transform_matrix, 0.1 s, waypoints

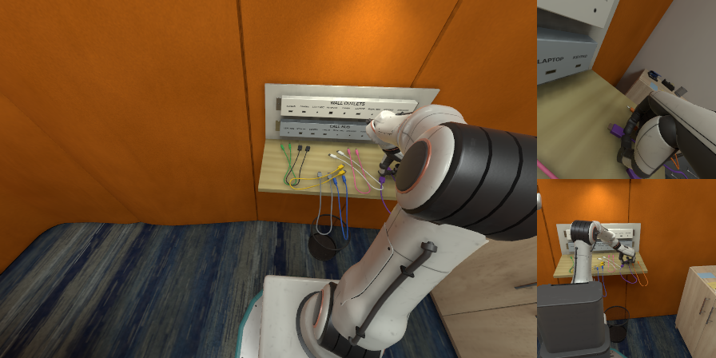R 560 -310 877, 5 -8 -100, 9 -99 9, 0, tips 25 55 154, 27 76 156, 9 62 99, -14 58 88, -31 56 80. Base. Camera 20 161 1418, 67 4 -74, 7 -100 0
matrix: 0.995 0.087 0.046 0.560 0.090 -0.992 -0.084 -0.310 0.038 0.088 -0.995 0.877; gripper: 0.000; thumb: 0.025 0.055 0.154; index: 0.027 0.076 0.156; middle: 0.009 0.062 0.099; ring: -0.014 0.058 0.088; little: -0.031 0.056 0.080
base: 0.000 0.000 0.000

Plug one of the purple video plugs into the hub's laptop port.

matrix: 0.995 0.085 0.043 0.558 0.089 -0.993 -0.084 -0.310 0.036 0.088 -0.996 0.887; thumb: 0.025 0.058 0.153; index: 0.027 0.072 0.154; middle: 0.009 0.062 0.100; ring: -0.014 0.058 0.087; little: -0.030 0.056 0.080
base: 0.000 0.000 0.001
